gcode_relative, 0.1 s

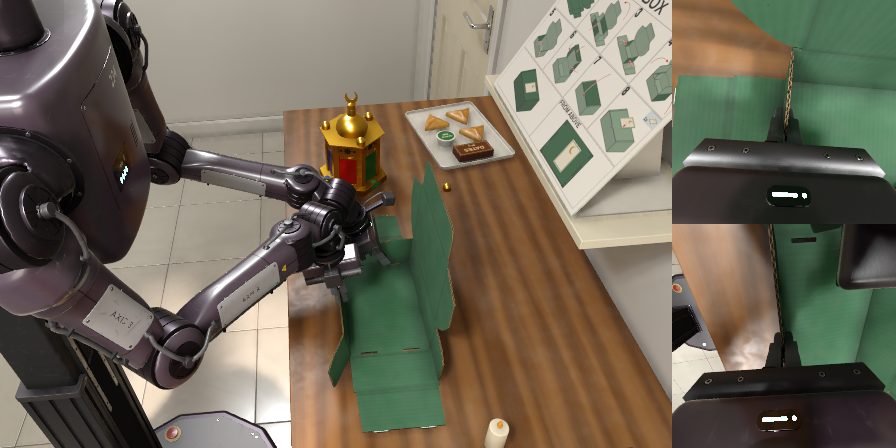R 422 101 906, 16 0 -99, 99 0 16, 3. L 530 223 879, 48 -1 -87, 0 -100 0, 3. Base. Camera 382 -661 1796, 4 74 -67, 100 -8 -4

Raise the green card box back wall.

T1 G91 G1 X0.0 Y0.0 Z0.0 A0.0 B0.0 C0.0 S29.6
T2 G91 G1 X0.0 Y0.0 Z0.0 A0.0 B0.0 C0.0 S4.3
M100 (base) -0.1 0.0 0.0
